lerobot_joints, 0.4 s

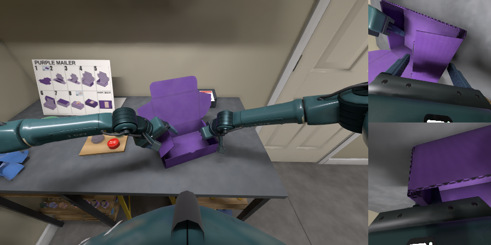R joints 92 27 -123 92 -119 41 -118, 554 -100 19, 45 17 -88, -37 93 -1, 9. L joints 75 47 -92 115 -120 52 -79, 472 86 90, 39 -41 -83, -32 78 -53, 96. Torso joints 406. Base. Head 1 43. Camera 110 2 520, 73 1 -68, 2 -100 0
{"right_j1.pos": 91.6, "right_j2.pos": 27.3, "right_j3.pos": -122.5, "right_j4.pos": 92.0, "right_j5.pos": -119.4, "right_j6.pos": 40.8, "right_j7.pos": -117.8, "right_grip.pos": 8, "left_j1.pos": 75.2, "left_j2.pos": 46.6, "left_j3.pos": -91.8, "left_j4.pos": 114.6, "left_j5.pos": -120.3, "left_j6.pos": 52.1, "left_j7.pos": -78.6, "left_grip.pos": 87, "t1.pos": 406.3, "forward.pos": 0.0, "left.pos": 0.0, "turn_left.pos": 0.0, "pan.pos": 1.0, "tilt.pos": 42.9}

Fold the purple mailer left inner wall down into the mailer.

{"right_j1.pos": 89.3, "right_j2.pos": 27.4, "right_j3.pos": -122.9, "right_j4.pos": 91.5, "right_j5.pos": -124.9, "right_j6.pos": 39.2, "right_j7.pos": -114.5, "right_grip.pos": 6, "left_j1.pos": 69.4, "left_j2.pos": 51.5, "left_j3.pos": -89.2, "left_j4.pos": 118.8, "left_j5.pos": -132.8, "left_j6.pos": 42.7, "left_j7.pos": -71.0, "left_grip.pos": 88, "t1.pos": 405.4, "forward.pos": 0.0, "left.pos": 0.0, "turn_left.pos": 0.0, "pan.pos": 0.9, "tilt.pos": 42.8}
